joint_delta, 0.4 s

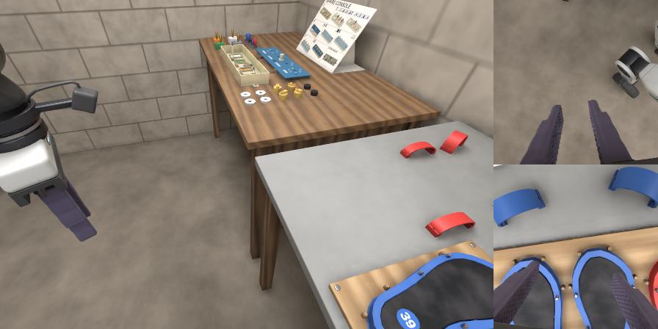R joints 101 84 -86 117 -82 103 -70, 355 -400 110, 0 1 -100, -97 -24 0, 98. L joints 106 85 -87 132 -76 103 12, 299 340 114, 0 -1 -100, -60 -80 1, 35. Torso joints 283. Base. Camera 151 22 439, 72 20 -66, 26 -96 0

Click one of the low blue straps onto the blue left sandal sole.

R485631529427459534411500 L500499499500500500500500 B500500500
